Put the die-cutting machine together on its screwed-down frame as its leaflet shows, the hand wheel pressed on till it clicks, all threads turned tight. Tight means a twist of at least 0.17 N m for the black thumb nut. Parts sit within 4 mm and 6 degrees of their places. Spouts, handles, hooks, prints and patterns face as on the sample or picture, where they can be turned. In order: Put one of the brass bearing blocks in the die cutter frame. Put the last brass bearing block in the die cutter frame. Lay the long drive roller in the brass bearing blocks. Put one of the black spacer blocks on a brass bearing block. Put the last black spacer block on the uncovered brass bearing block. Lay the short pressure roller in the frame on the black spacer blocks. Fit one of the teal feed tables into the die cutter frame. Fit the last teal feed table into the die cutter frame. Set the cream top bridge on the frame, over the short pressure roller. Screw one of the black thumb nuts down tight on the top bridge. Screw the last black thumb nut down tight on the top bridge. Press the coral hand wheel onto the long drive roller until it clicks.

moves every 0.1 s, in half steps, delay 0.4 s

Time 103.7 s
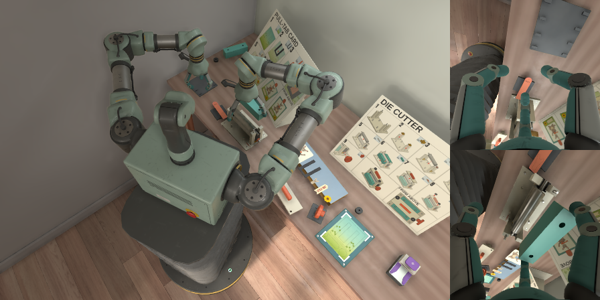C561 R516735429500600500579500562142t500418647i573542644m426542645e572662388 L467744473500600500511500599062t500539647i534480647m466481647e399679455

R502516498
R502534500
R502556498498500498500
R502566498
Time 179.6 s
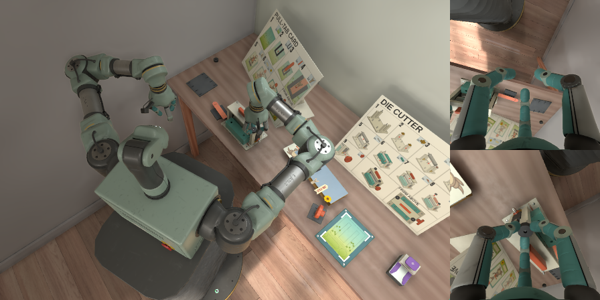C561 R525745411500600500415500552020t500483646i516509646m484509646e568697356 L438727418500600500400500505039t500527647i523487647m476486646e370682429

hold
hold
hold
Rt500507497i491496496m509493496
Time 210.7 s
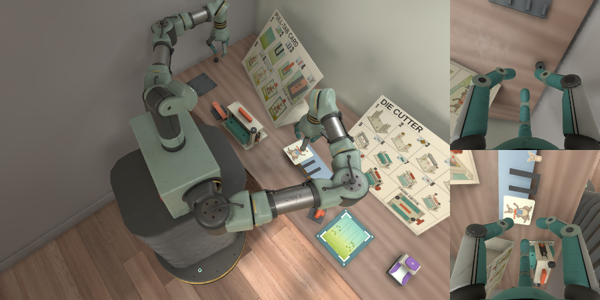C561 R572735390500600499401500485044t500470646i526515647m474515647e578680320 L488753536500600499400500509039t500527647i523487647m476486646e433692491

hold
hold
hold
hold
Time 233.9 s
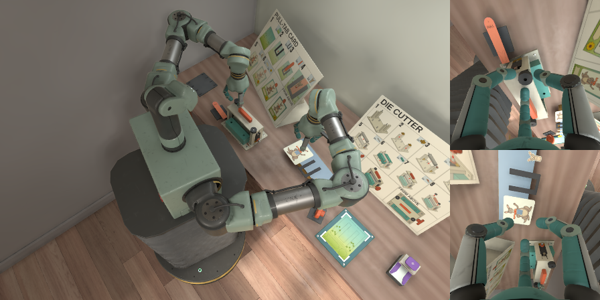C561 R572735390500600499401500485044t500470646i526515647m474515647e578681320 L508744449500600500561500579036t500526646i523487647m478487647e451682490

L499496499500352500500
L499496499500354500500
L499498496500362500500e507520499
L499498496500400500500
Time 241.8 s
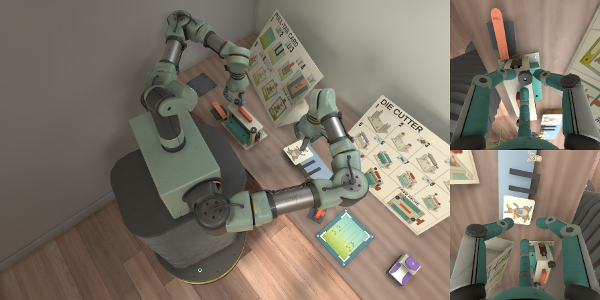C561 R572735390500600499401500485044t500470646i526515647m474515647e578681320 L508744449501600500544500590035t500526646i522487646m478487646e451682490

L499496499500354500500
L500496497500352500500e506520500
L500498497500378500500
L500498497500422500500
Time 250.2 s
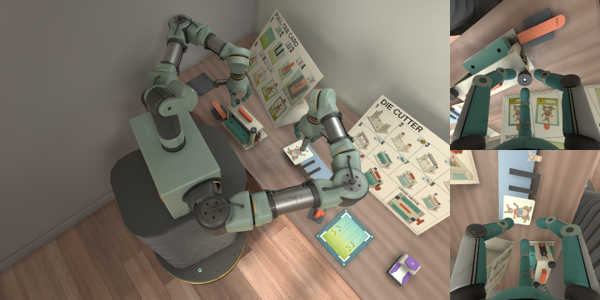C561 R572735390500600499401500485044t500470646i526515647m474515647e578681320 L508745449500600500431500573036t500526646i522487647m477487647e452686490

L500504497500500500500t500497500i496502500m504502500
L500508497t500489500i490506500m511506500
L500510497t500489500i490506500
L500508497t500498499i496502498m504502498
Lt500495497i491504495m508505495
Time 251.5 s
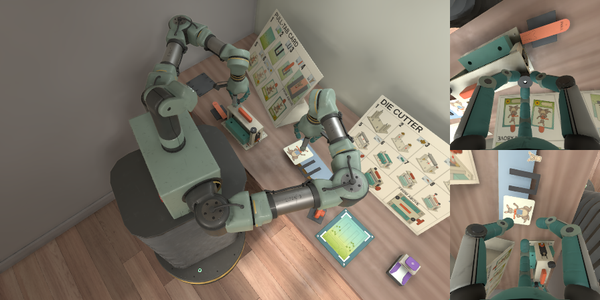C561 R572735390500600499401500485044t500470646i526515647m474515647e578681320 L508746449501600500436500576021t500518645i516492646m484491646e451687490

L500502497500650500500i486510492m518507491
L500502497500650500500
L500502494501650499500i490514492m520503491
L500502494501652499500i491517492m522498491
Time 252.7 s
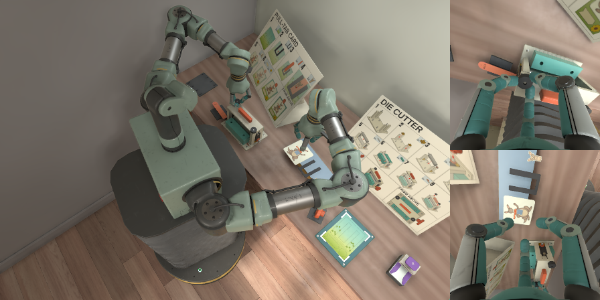C561 R573735390500600499401500485044t500470646i526515647m474515647e578681320 L509746449501600500598499482020t500517645i509485644m481500645e452676489

Lt499489495
L494500494501530501500t499489495
L494500494501574501500t498489495e510488496
L494500494501592501500t498489495e506482497
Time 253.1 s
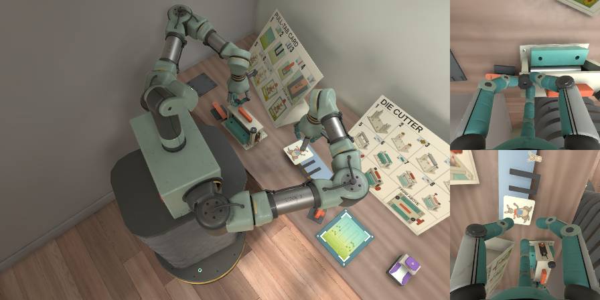C561 R573735390500600499401500485044t500470646i526515647m474515647e578681320 L509746449501600500592499460020t500517645i508485644m480501644e452676489

L494500494500572500500t498489495m526490492
L494500494499540501500t498489495
Lt498489495i500526493
L496500499t498488494m523487493
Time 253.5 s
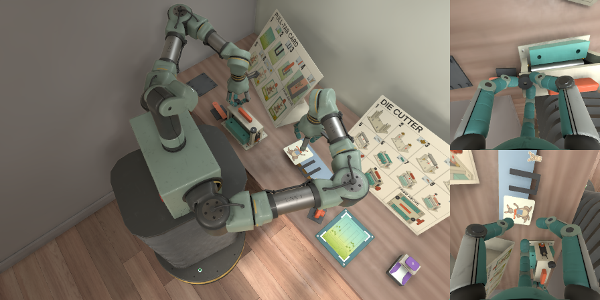C561 R573735390500600499401500485044t500470646i526515647m474515647e578681320 L509746449501600500582499443021t500517645i507484644m480502644e452675489

Lt498488494i497527492m521486494
R500498500500496500500 Lt499491496i496519495m515492496
R499498499500476500500 Lt500497499i498505499m504499499
R499498499500448500500 Lt500501500i501500500m499499500
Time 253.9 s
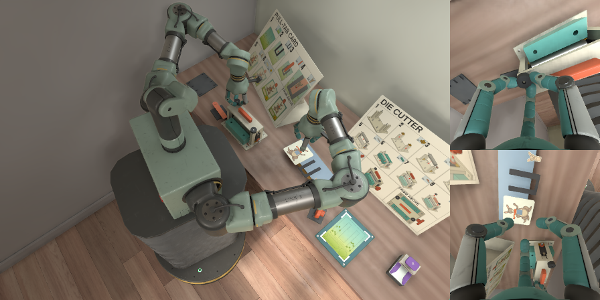C561 R572735390500600500401500485044t500470646i526515647m474515647e578681320 L509747449501600500567499426020t500517645i508482644m484504643e452673489

R499498499500414500500 L497498500t500502500i503499500m498498500
R497498497500390500500 L497496500t500503500i505499500m498497500
R499498499501374501500 L499486499t500504500i506499501m497496501
R497496497501368501500 L499474499t500509500i512500502m492488502
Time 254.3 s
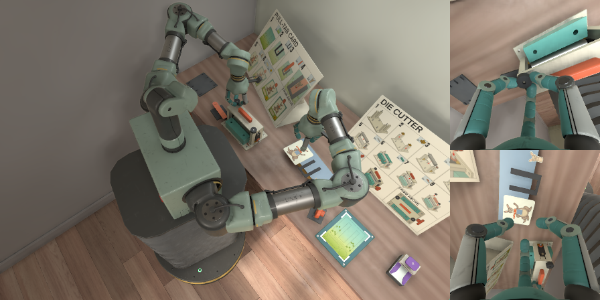C561 R573735390500600499402500479044t500470646i526515647m474515647e578681320 L509747449501600500566499425021t500518645i507481644m483505643e452673489

R499496496501368501500 L497458497t500507501i511503503m490486503
R499496496500376500500 L496450499t500504501i510504502m495485502
R499498496500394500500 L486448500i506504501m500491502
R499498496500416500500 L473450504m503495501
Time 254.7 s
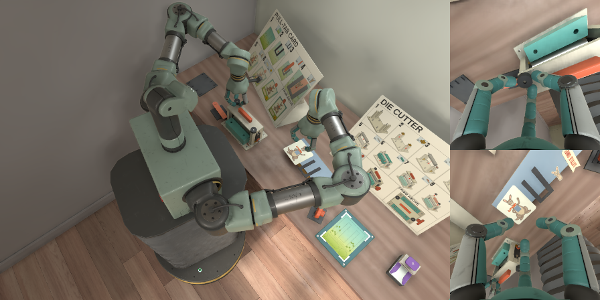C561 R572735390500600499432499427044t500470646i526515647m474515647e578677320 L509746449500600500566499425028t500522646i512480644m479503644e452673489

R502500484499442501500 L456450509
R506502469497462500500 L443452513i501501500m501499500
R512508444496468499500 L445460512
R515516424493466498500 L453472509
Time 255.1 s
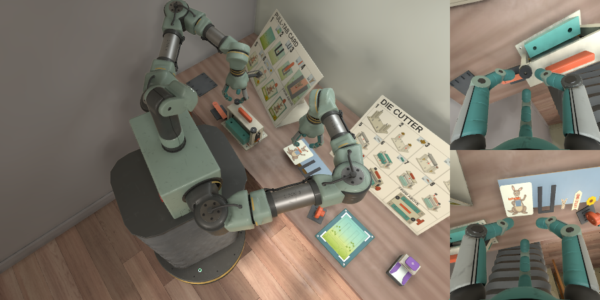C561 R572735390500600499493499400044t500470646i526515647m474515647e577673320 L507739449501600500566499424040t500527646i523485646m474487646e450670488

R520522408492460497500 L470484504
R523524403489458497500 L483494503
R523526403490456496500 L492500500
R521526401490456496500
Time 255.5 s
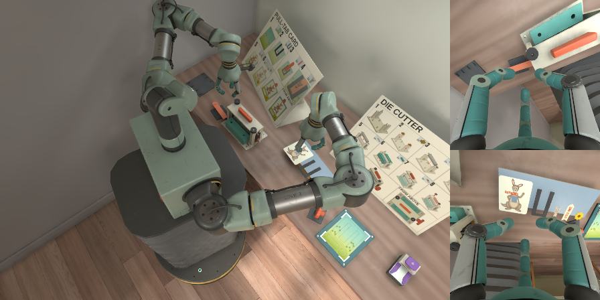C561 R574736385500600497518497402044t500470646i526515647m474515647e577671317 L499732452501600499565499424040t500527647i524486646m476486647e440668489

R521526401490456496500
R520526400490456496500
R520526400490454493500
R520526400490454493500
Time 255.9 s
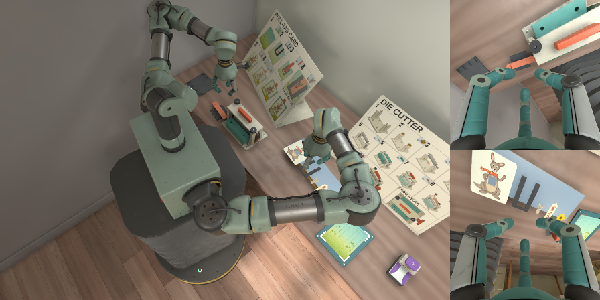C561 R578740369504600492541491409044t500470646i526515647m474515647e578670305 L496731452500600500565499424040t500527647i524486646m476486647e436669489

R521526401492456491500
R521524404493458493500
R518520413493462493500
R512516424494466494500
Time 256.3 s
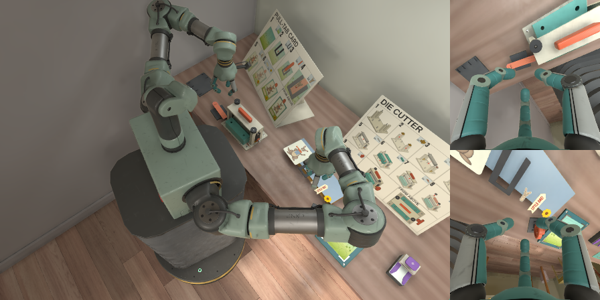C561 R581745353509599489563485424044t500470646i526515647m474515647e578670293 L496731452500600500565499424040t500527647i524486646m476486647e436669489

R509512441497474494500
R508508456499480496500
R506504472499488496500
R502500482499492499500
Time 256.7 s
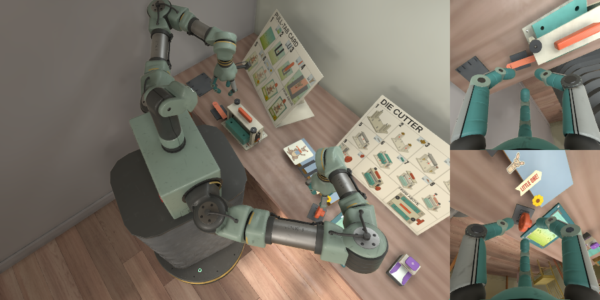C561 R585749338516598488578480441044t500470646i526515647m474515647e575670279 L496731452500600500565499424040t500527647i524486646m476486647e436669489

hold
hold
R499498499
hold
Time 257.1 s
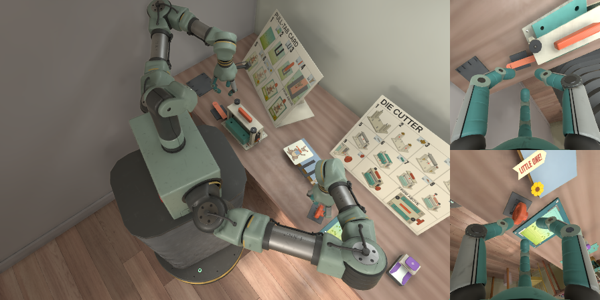C561 R587751330520597489584477451044t500470646i526515647m474515647e572671270 L496731452500600500565500424040t500527647i524486646m476486647e436669489

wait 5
R499520501499500499500
R499540501
R497564500
R497570500
R496564499
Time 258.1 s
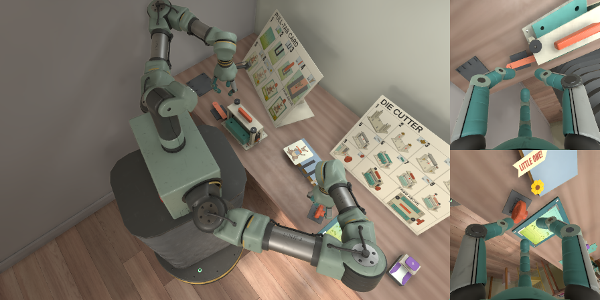C561 R587751330520597489584477452044t500470646i526515647m474515647e572671270 L496731452500600500565500424040t500527647i524486646m476486647e436669489

R497548500
R499532499
R499518499
R499510499
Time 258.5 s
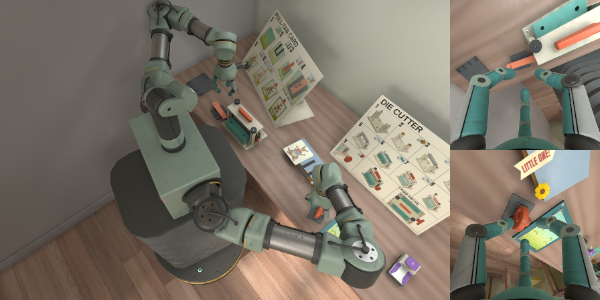C561 R587761330521597488584476452044t500470646i526515647m474515647e574677273 L496731452500600500565500424040t500527647i524486646m476486647e436669489

hold
hold
hold
Rt500504500i496498500m504498500
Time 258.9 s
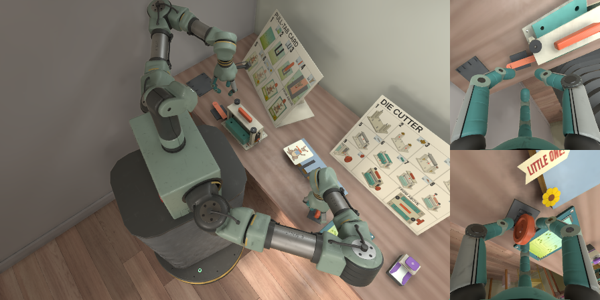C561 R587766330521597488584476452044t500470646i526515647m474515647e575680273 L496731452500600500565500424040t500527647i524486646m476486647e436669489

Ri495497500m505497500
Rt500505500
Rt500505500i495497500m505497500
Rt500505500i495497500m505497500
Rt500505500i495497500m505497500
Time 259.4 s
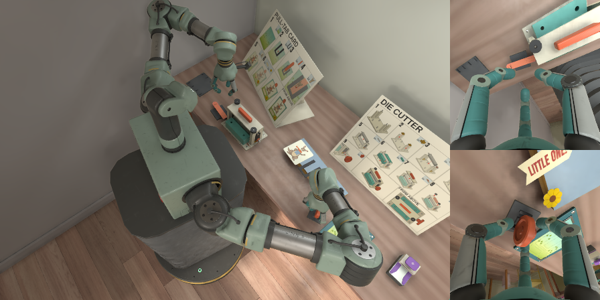C561 R587767330521597488584476452043t500470646i525515647m475514647e575680273 L496731452500600500565500424040t500527647i524486646m476486647e436669489

Rt500505500i495497500m505497500
Rt500505500i499500499m501500499
Rt500505500m501500499
Rt500502499i494497497m507497497
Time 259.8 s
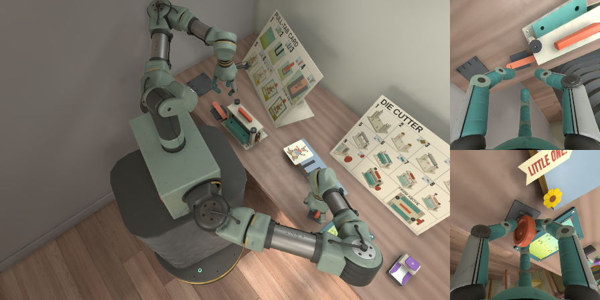C561 R587767330521597488584476452030t500477646i520511647m480511647e575680273 L496731452500600500565500424040t500527647i524486646m476486647e436669489

Rt500507497i486492494m514492494
Rt500512493i479488489m521488489
R499496499t500514493i479488489m521488488
R499484499i480489489m521490489
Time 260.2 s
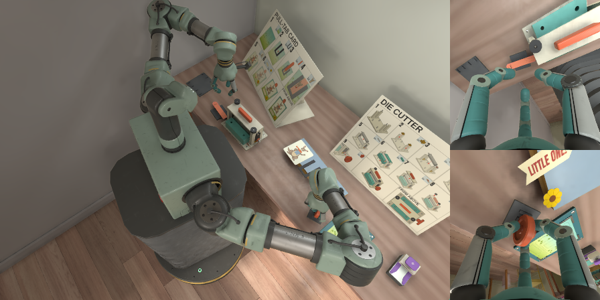C561 R587767330521597488584476452025t500482647i519511647m481510647e575680273 L496731452500600500565500424040t500527647i524486646m476486647e436669489

R499466499i480490489
R499442499
R497428500
R494428503501504501500
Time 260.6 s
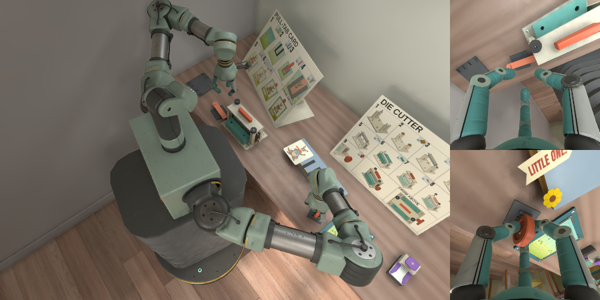C561 R587767330521597488584476452021t500483646i517509646m483508647e575680273 L496731452500600500565500424040t500527647i524486646m476486647e436669489

R490438510500508503500
R477450531501520507500
R464458555501530510500
R451462576503540514500
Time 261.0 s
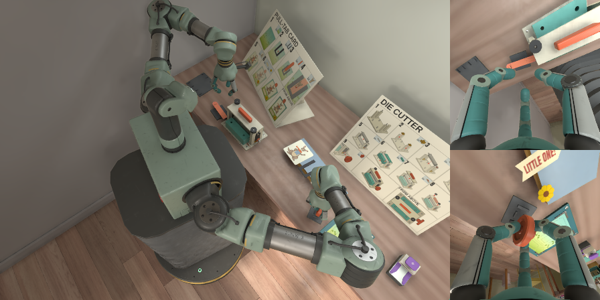C561 R587760330521597488584476452021t500483646i517509646m483508647e574676272 L496731452500600500565500424040t500527647i524486646m476486647e436669489

R442466587503544514500
R438468594505546514500
R435470594507548516500
R435472594508548514500
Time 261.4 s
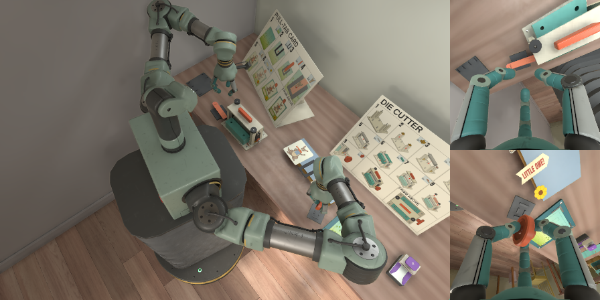C561 R584751334517598487580479444021t500483646i517509646m483508647e574671275 L496731452500600500565500424040t500527647i524486646m476486647e436669489

R437474592510548516500
R437474592510548513500
R435476591511548514500
R434476592513548513500
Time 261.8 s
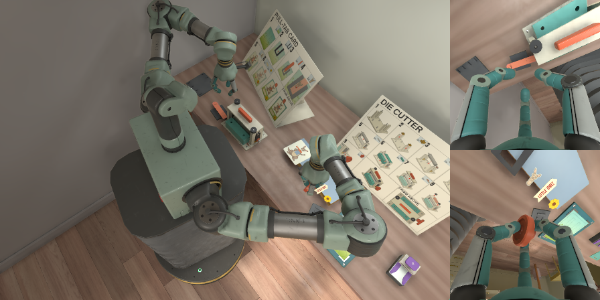C561 R574746349505599486565486425021t500483646i517509646m483508647e577671289 L496731452500600500565500424040t500527647i524486646m476486647e436669489

R434478592513548513500
R437478592513548510500
R437480592514548509500t500514493i480491490m521491489
R434484592514548509500
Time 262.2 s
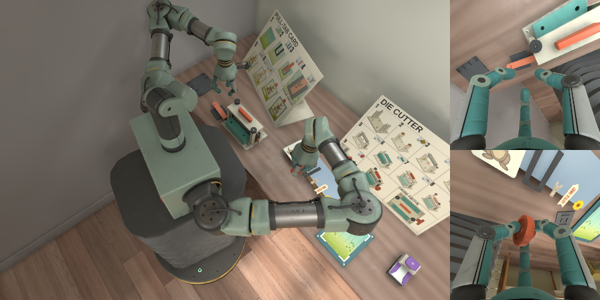C561 R563742365494599492542495410021t500483646i517509646m483508647e579673302 L496731452500600500565500424040t500527647i524486646m476486647e436669489

R435486591515546507500
R439492584515544507500
R447496574514540506500
R457502556511532506500
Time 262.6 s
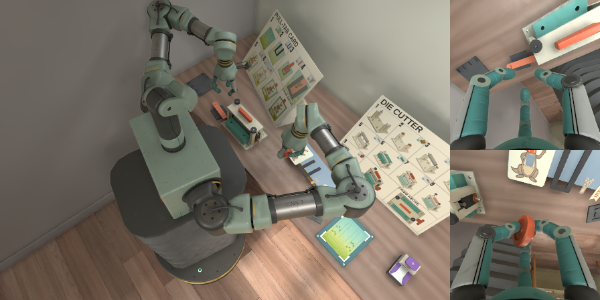C561 R551738383487599503513504401021t500483646i517509646m483509647e579678316 L496731453500600500565499424040t500527647i524486646m476486647e436669489

R468506539508524503500
R480508522507514502500
R490508510504512501500
R494506503499528504500
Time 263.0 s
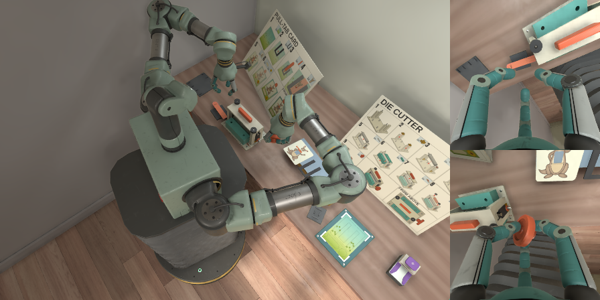C561 R542737396485598513491511401021t500483646i517509647m483509647e578682324 L496731453500600500565499424040t500527647i524486646m476486647e436669489

R499502499493552510500
R499500499487584515500
R500498497484606521500
R500498497483622522500e499538504
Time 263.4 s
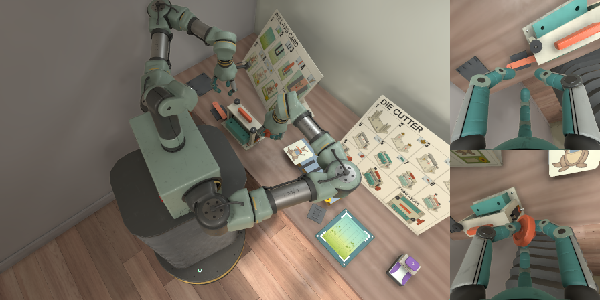C561 R538739402485597518480515403021t500483646i517509647m483509647e577685328 L496731453500600500565499424040t500527647i524486646m476486647e436669489

R500498497481628524500
R499496496481630524500
R497496497480630525500
R497496497480630525500
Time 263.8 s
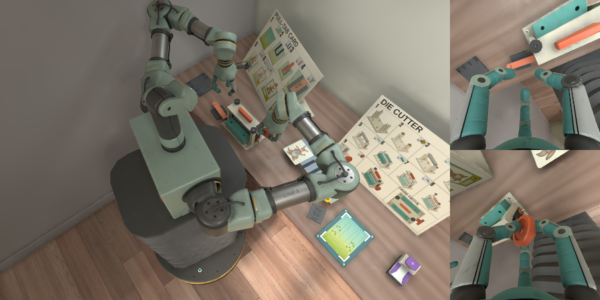C561 R538739403485597518443507418021t500483646i517509647m483509647e577688328 L496731452500600500565499424040t500527647i524486646m476486647e436669489

R499498499480630525500m522491488
R500498497481628524500
R500498497483622522500
R499498496486602520500e491538508
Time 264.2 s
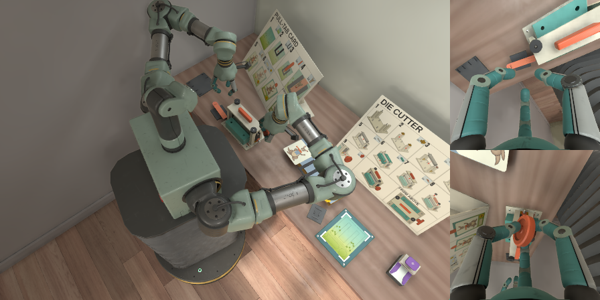C561 R538739403485597519403490477021t500483646i517509647m483509647e576695329 L496731452500600500566499424040t500527647i524486646m476486647e436669489

R497498497487580515500
R497498497493548510500t500513493i479491488
R499498499496524504500
hold
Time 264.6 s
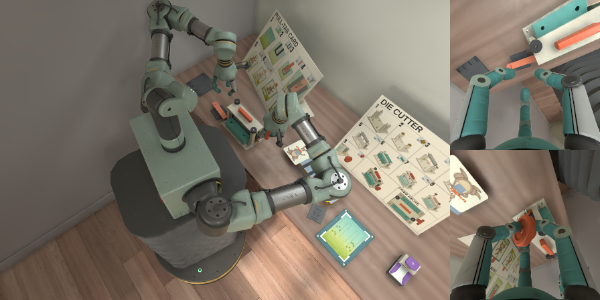C561 R538739403485597519415478548021t500483646i517509647m484509647e576700330 L496731453500600500565499424040t500527647i524486646m476486647e436669489

R500496497500502500500
hold
hold
hold
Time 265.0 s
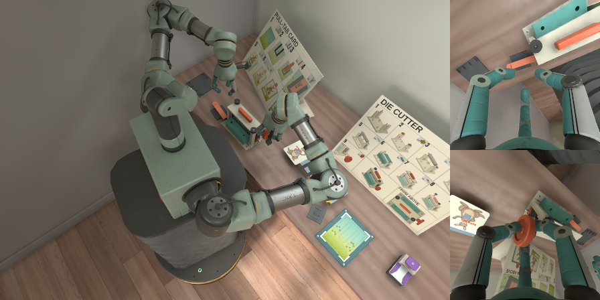C561 R538740403485597518439476576020t500484645i517510647m484509647e575704331 L496731453500600500565499424040t500527647i524486646m476486647e436669489

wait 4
R499498496
hold
hold
hold
R500514497
R500534497501500501500
R500556497t500512494i479492489
R500568497504500501500
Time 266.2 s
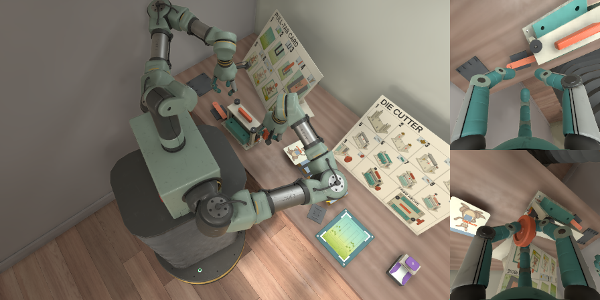C561 R538740402485597518440476577020t500484645i517510647m484509647e575704331 L496731452500600500565499424040t500527647i524486646m476486647e436669489

R499576499
R496578499504500501500
R496576499
R497570500
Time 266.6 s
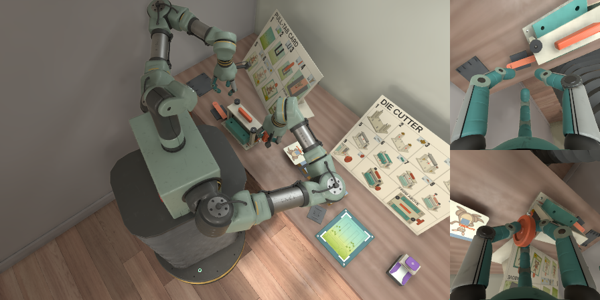C561 R538746402485597519440476576020t500484645i517510647m484509647e574708330 L496731453500600500565499424040t500527647i524486646m476486647e436669489

R497558500501500501500
R497544503
R494528503
R493514507
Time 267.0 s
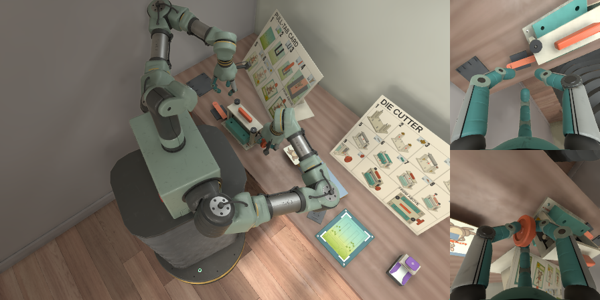C561 R538759403484597521440474576020t500484645i517510647m484509647e572717327 L496731452500600500565499424040t500527647i524486646m476486647e436669489

R490506510
R489500511
R487498513
R487498513
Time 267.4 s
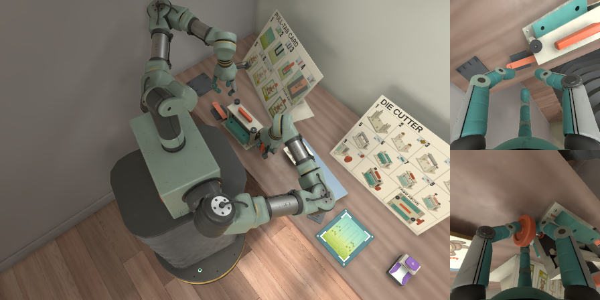C561 R538766403483596521441473576020t500484645i517510647m484509647e571723326 L496731452500600500565499424040t500527647i524486646m476486647e436669489

R490498510
R491498508
hold
hold
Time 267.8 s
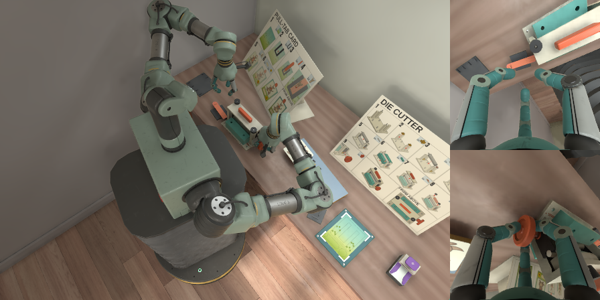C561 R536767406483596521441473576020t500484645i517510647m484509647e570724328 L496731453500600500565499424040t500527647i524486646m476486647e436669489

hold
hold
R496498501t500519489i470487481m530487480
R493498504t500522487i467484477m534484476
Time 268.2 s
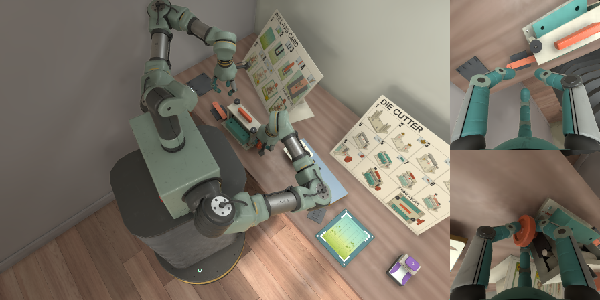C561 R535767407483596521441473576020t500484645i517510647m484509647e569724331 L496731452500600500565499424040t500527647i524486646m476486647e436669489

R490498510i466484476m534484475
R489498511t500522487
R486498514
R484498515503500500500m534486476
R483498517
R481498518
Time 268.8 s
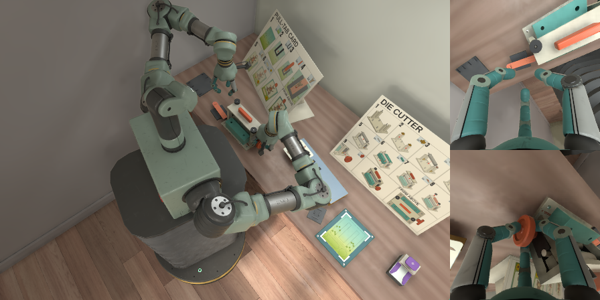C561 R534767408483596521441473576019t500484645i516509646m484509646e569724331 L496731452500600500565499424040t500527647i524486646m476486647e436669489

R481498518t500525486i468485477m532484477
R481500518
hold
R484500515
